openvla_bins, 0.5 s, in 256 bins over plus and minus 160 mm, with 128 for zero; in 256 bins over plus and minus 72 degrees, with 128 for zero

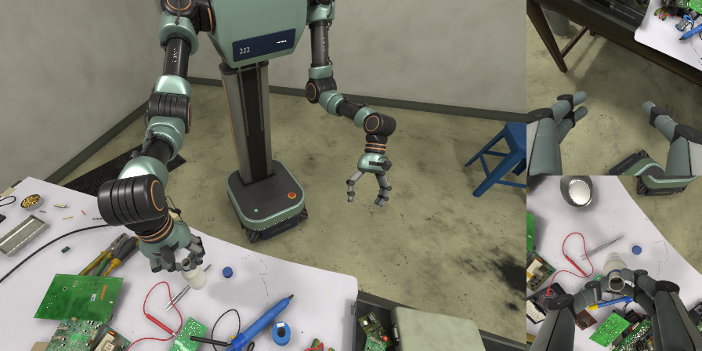R -174 194 530, 8 67 73, 90 -36 24, 12, tips 0 -14 144, 12 15 146, -12 15 146. L 328 76 766, -13 98 12, -99 -12 -10, 77, tips 0 49 146, 12 -46 147, -12 -46 147. Camera 688, -6 -69 -72

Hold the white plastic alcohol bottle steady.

215 123 129 128 128 127 0 128 127 128 128 128 128 128 128 128 93 149 96 97 138 143 158 128 136 129 128 121 128 128 121 128
